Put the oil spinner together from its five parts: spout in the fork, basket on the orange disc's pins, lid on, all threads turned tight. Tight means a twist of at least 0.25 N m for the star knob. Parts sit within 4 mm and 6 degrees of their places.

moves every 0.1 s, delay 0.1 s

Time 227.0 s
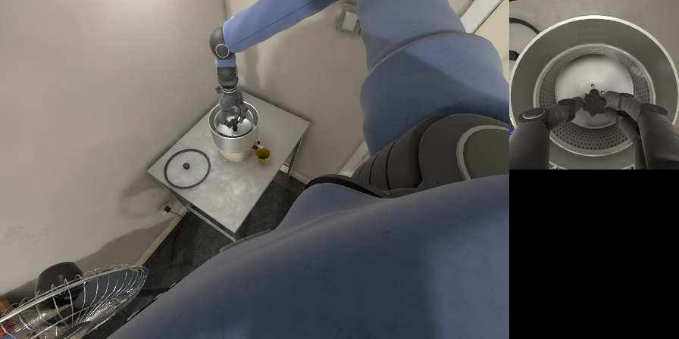C562 R471682414500600500570500571032t500471677i515526678m485526678e564541405

R500500499500511500500t500520492i500486495m500486495
R500500499500520500500t500521492i500485495m500485495
R500500499500530500500t500523491i500484495m500483495
R500499498501538500500i500484495
R500499498501542499500e503509500
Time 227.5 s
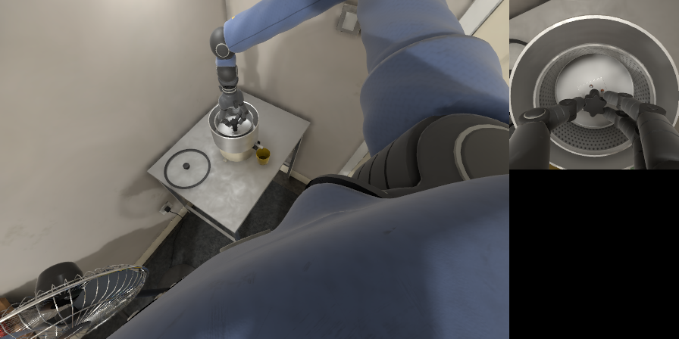C562 R472682414500600500588500548029t500473676i515525677m485525677e566543405

R500500498500542500500
R500500498500541500500
R501500498500541500500
R501500498501542500500e504506500
R500500498501542500500
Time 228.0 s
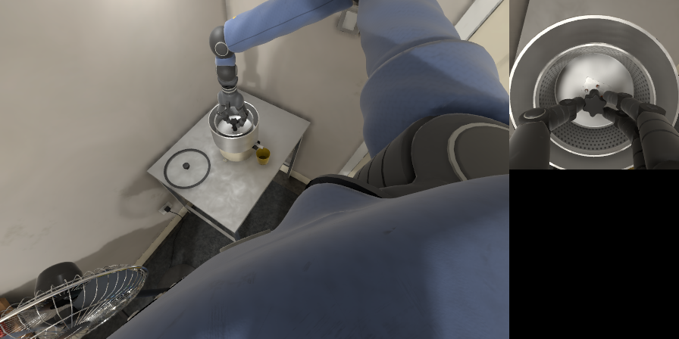C562 R471682414500600500596500473029t500473676i515524677m485524677e568549404

R500500498500541500500
R500500497500541500500
R500500497501541500500
R500500497501541500500
R500500497500541500500e501504500
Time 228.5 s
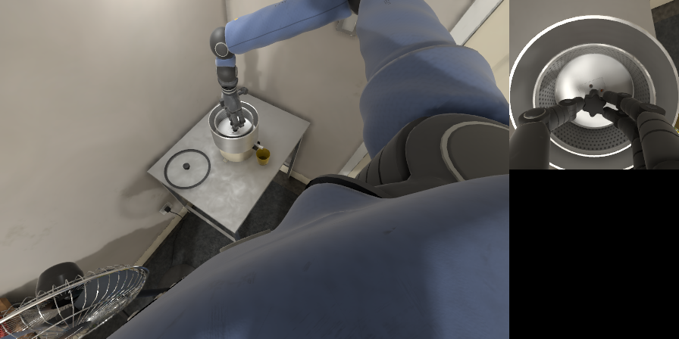C562 R471683414500600500549500413029t500473676i515524677m485524677e570554404

R500500497500542500500
R500500497500542500500
R500500497500541500500
R500500497500541500500e502507499
R500500497501541500500
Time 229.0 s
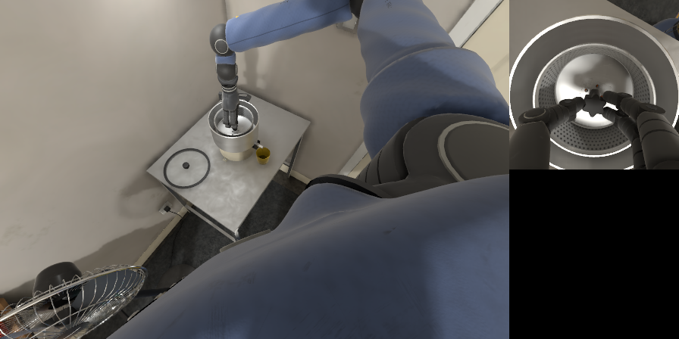C562 R471681414500600500473500404029t500473676i515524677m485524677e572556403

R500500497501541499500
R500500497500542500500e502508499
R500500497500542500500
R500500497500540500500e497498501
R499500497500536500500e494491502
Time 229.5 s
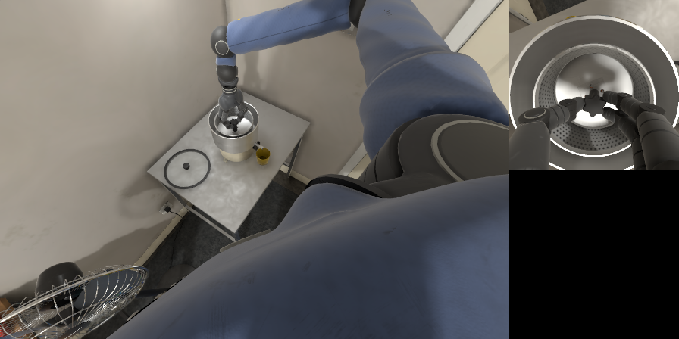C562 R471682414500600500413500451029t500473676i515524677m485524677e573562403

R499500497501531499500
R499500497501526499500
R499500497500524500500
R500500497500522500500e500501500
R500500497500520500500
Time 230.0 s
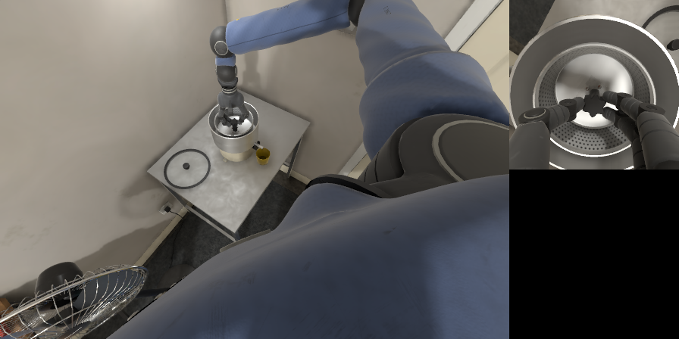C562 R471682414500600500400500504029t500473676i515524677m485524678e572561403

R499500498500516500500
R499500498500513500500
R499500498500508499500
hold
R499500499500502500500
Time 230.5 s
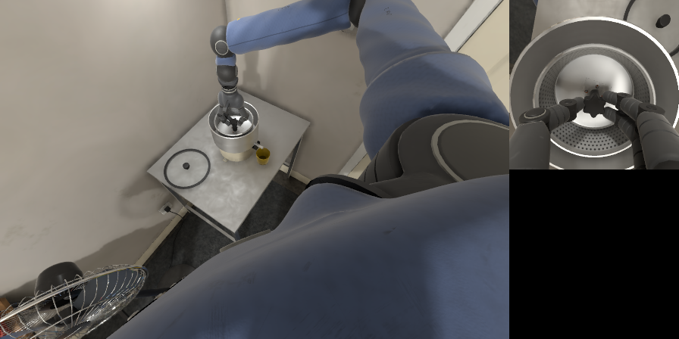C562 R471682414500600500404500529029t500473676i515523677m485525678e572561403

hold
hold
Rt500512496i500493498m500491497
R500499499t500499500i500499500m500499500
R500498499t500498500i500501500m500501500
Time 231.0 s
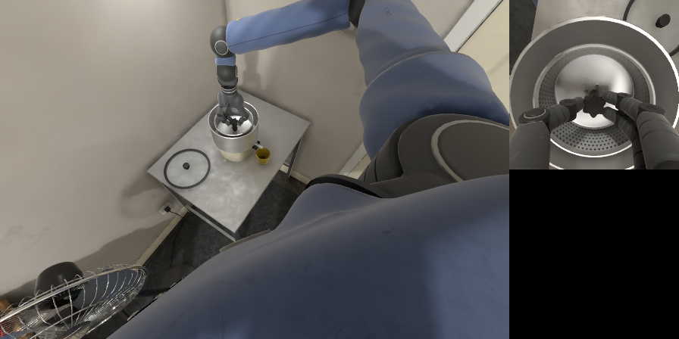C562 R471682414500600500404500529030t500473676i515523677m485526678e572561403

R500498499t500498500i500503500m500502500
Rt500497500i500504500m500503500
Rt500495500i500507500m500505500
Ri500508500
Rt500498500i500505500
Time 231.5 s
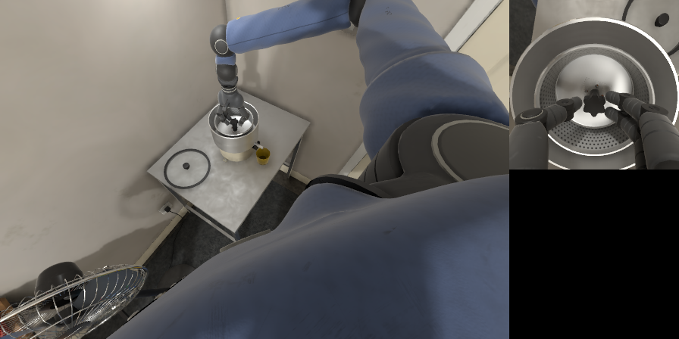C562 R471681414500600500405500530043t500466676i515531678m485531678e573561403

R499498498i500502500
R498490498e499487501
R497480497e497475502
R490470494e494474502
R481466488e486477504
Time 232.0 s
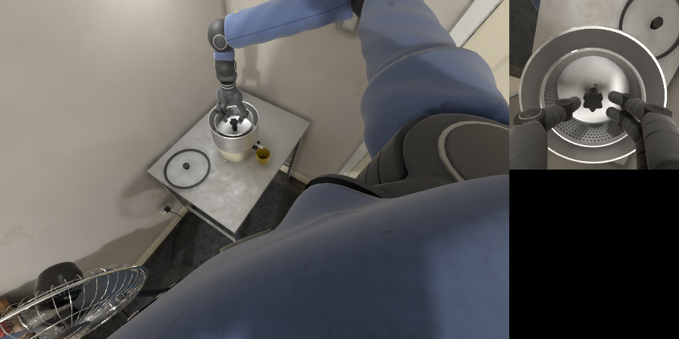C562 R470675413500600500405500530045t500466676i515533678m485532678e572555403

R466472481500498500500
R452483473500497500500
R445494469500497499500
R442499467
R443509467500498500500
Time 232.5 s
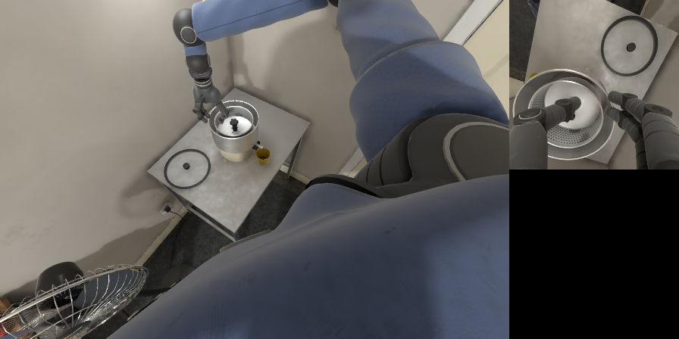C562 R445666399500600500404500527045t500466676i515533678m485532678e548551406

R447520469500497500500
R455536473e438484496
R462547477500498501500e444490494
R466551481501498501500e456520493
R469557481500498501500e463538491
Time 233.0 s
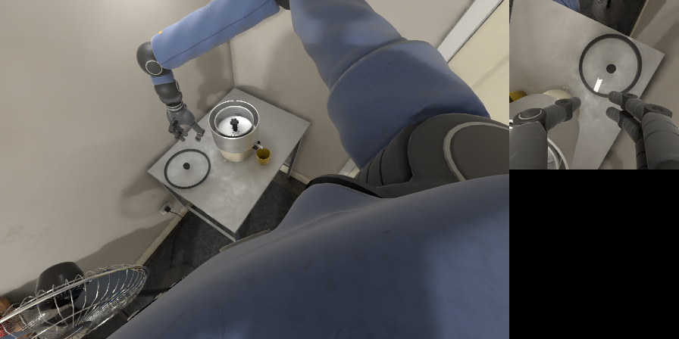C562 R424682386501600500403501523045t500466676i515533678m485533678e522550405

R471555483e463539489
R472549484501499501500
R479543485501499501500e477538489
R484527490501499501500e487527492
R493514496
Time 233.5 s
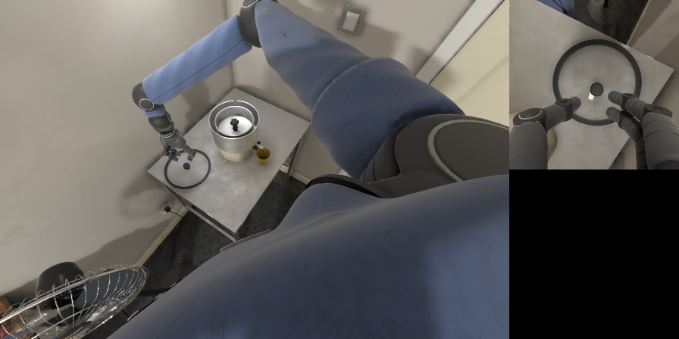C562 R409708378501600500402501521045t500466676i515533678m485533678e502570398

hold
R501500499500500501500
hold
hold
hold
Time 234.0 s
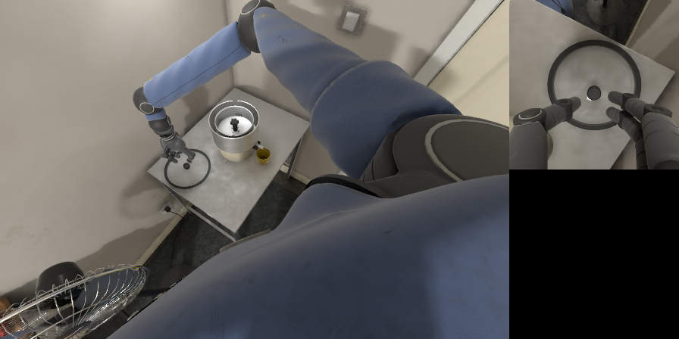C562 R408710377500600500402500520045t500466676i515533678m485533678e501574397

R501512497
R502524496
R502529496
R501526498e497514496
R501521499
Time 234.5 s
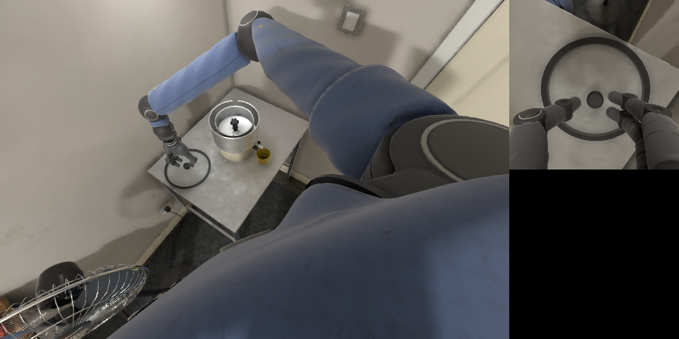C562 R408720376500600500402501520045t500466676i515533678m485533678e500579396

R500515499
R500507499
hold
R500500499
hold
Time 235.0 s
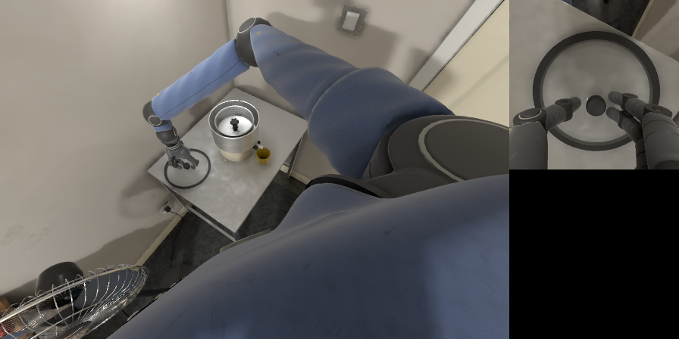C562 R409725377500600500402500520045t500466676i515533678m485533678e499583395

hold
Rt500508500i500492500m500491500
Rt500511500i500489500m500488500
Rt500511500i500489500m500488500
Rt500501500i500499500m500498500
Rt500506497i500497498m500495497
Rt500515494i500491496m500488495
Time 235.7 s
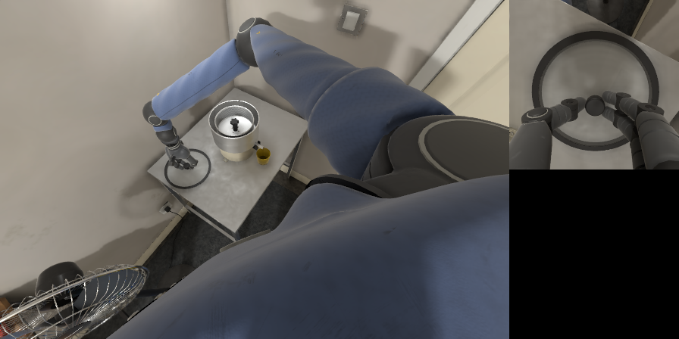C562 R409725377500600500402500520027t500474677i515524678m485524679e499583395

Rt500520491i500486494m500484493
Ri500489496m500484494
R500494499t500515495i500491498m500485496
R500485499t500513496i500493498m500486496
R501472500i500492498
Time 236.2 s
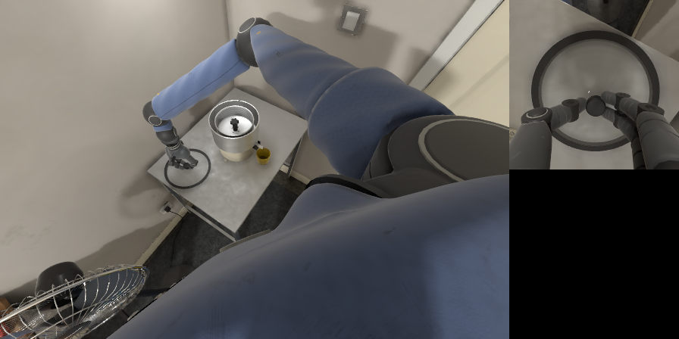C562 R409724376500600500402500520022t500478675i515521676m485524678e500582395

R502457500e510471509
R504445502t500515494i500490497m500484495e510463510
R505438502t500517493i500489496m500483494e513460510
R507436503t500520492i500487496m500481493e515461509
R507434503e516460508
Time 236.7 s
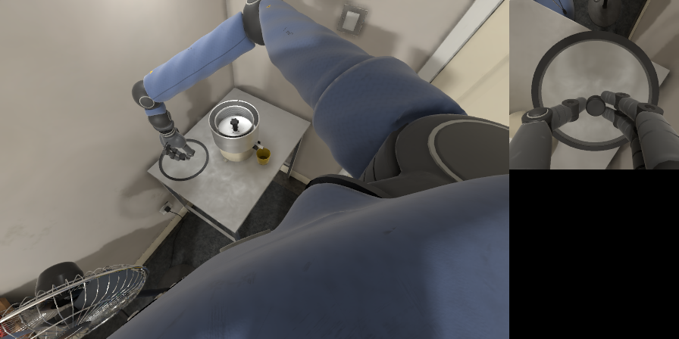C562 R411700378499600500402499520022t500477675i515520676m485523678e506567400

R508436504i500487496m500480493e515458506
R509437504e516459505
R515444508e520454504
R525461512e524458503
R537475520e539469505
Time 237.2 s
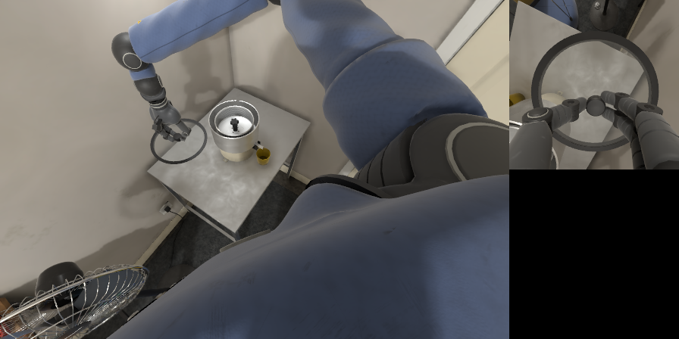C562 R418665382500600500402499520022t500478675i515520677m485523678e519540404

R548489527e551486506
R556497530e557495505
R558500531e560497503
R556499531e557496500
R555500529e557499498
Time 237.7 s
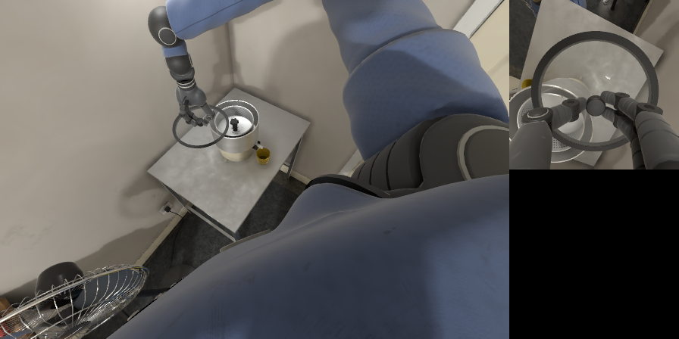C562 R442660396500600500402500520022t500478675i515520677m485523678e542536405

R552501527e552500496
R548502526e546499494
R537503520e535501495
R523504512e522503497
R512507506i500486495e510504499
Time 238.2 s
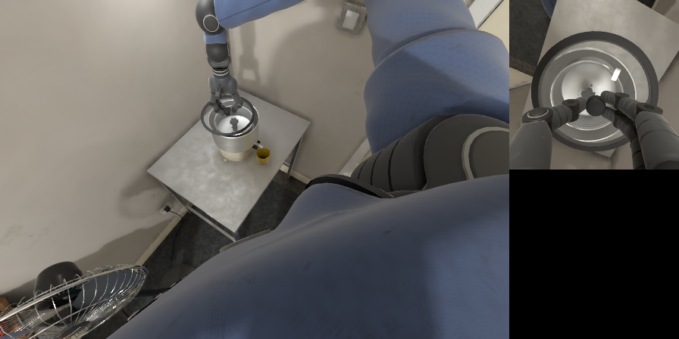C562 R469661412500600500402500520022t500478675i515520677m485523678e570536403

R507510503e506504499
R503507501
R502503499
hold
hold
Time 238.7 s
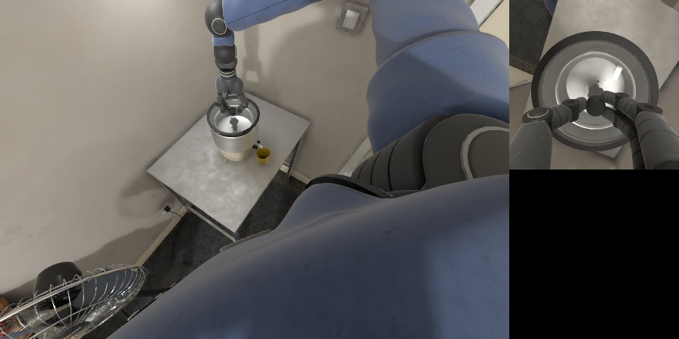C562 R472664413500600500402500520022t500478675i515520677m485523678e571536403

hold
hold
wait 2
R498501498
R497502498
R498506498
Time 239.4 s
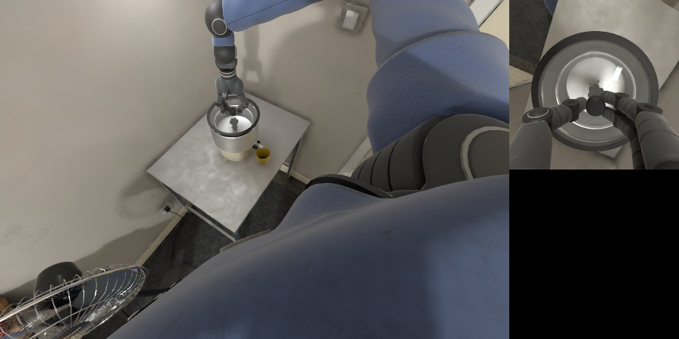C562 R472664413500600500402500520022t500478675i515520677m485523678e571537403

R499510498
R500510498
R500508499
hold
hold
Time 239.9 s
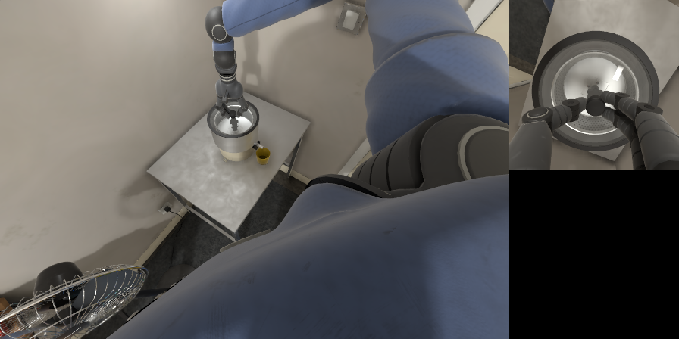C562 R472669413500600500402500520022t500477676i515520677m485523678e570539404

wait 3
Rt500510497i500493498m500490497
Rt500499500i500499500m500499500
Rt500499500i500501500m500501500
R500501498t500498500i500503500m500503500
R500500498t500497500i500504500m500504500
R500497498t500492500i500510501m500508500
R499485498t500489500i500513501m500511500
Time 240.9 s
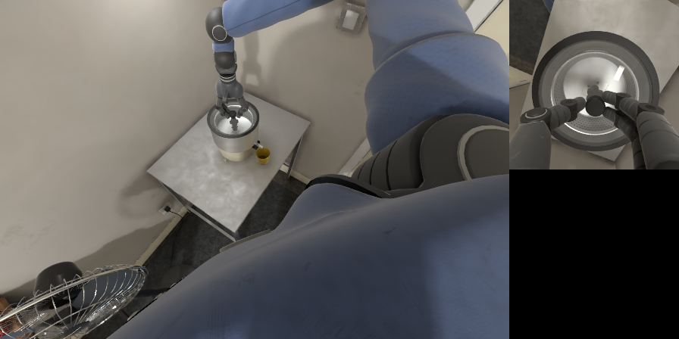C562 R472669413500600500402500520028t500474676i515522677m485526678e570539404

R499472498m500508500
R500461498m500504500e506480497
R500457499e508475496
R499462499e506477496
R499473498e502481497
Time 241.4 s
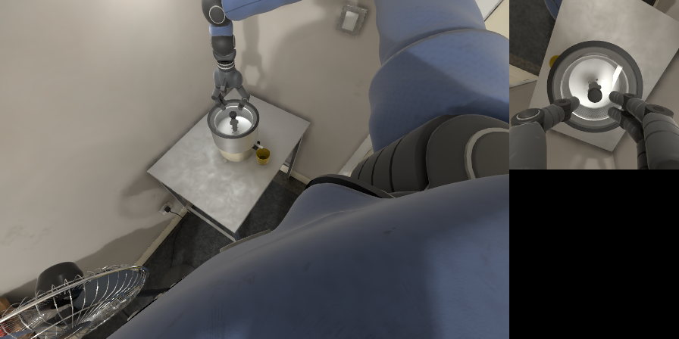C562 R472654413500600501402500520050t500463676i515535678m485535678e573532402

R499485499e499483498
Re497485498
R500500499
hold
hold
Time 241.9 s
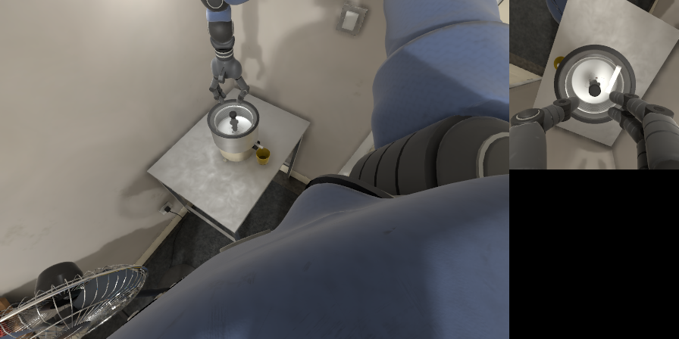C562 R472646413500600500402500520050t500463676i515535678m485535678e572523401

hold
hold
hold
hold
hold
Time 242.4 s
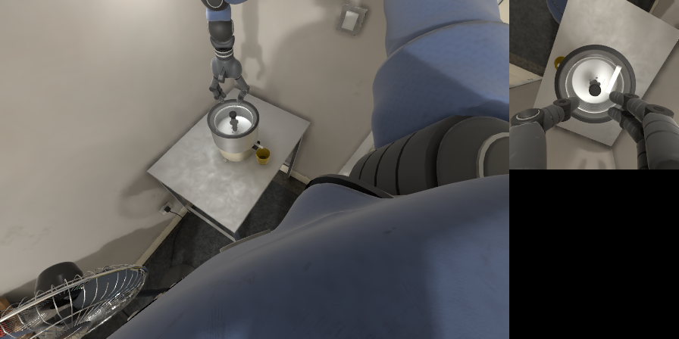C562 R472646413500600500402500520050t500463676i515535678m485535678e572523401

hold
hold
hold
hold
hold
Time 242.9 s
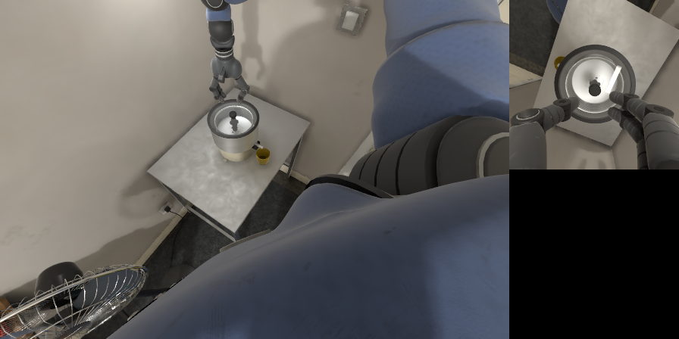C562 R472646413500600500402500520050t500463676i515535678m485535678e572523401

done
